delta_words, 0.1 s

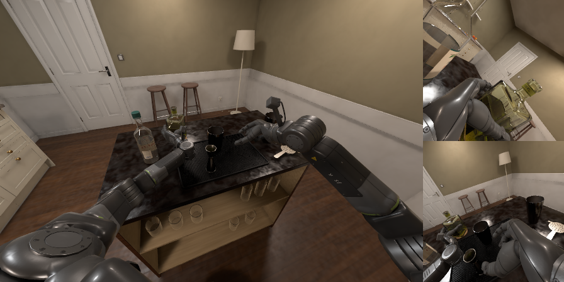R 107 306 435, -72 64 25, 33 0 94, 40, tips 15 9 124, 15 85 125, 6 44 74, -10 40 66, -21 39 59. L -212 430 705, 2 4 100, 100 1 -2, 96, tips 15 12 123, 21 -106 124, 3 -106 126, -13 -106 122, -27 -101 104. Camera 538, 0 60 80, 100 0 0

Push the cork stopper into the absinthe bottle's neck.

R tipaway 0 close 1t500500500i500500500m500500499r500500500l500500500 L left 3 up 4 near 10 tipaway 0t500501499i500500500m500500500r500500500l499497498
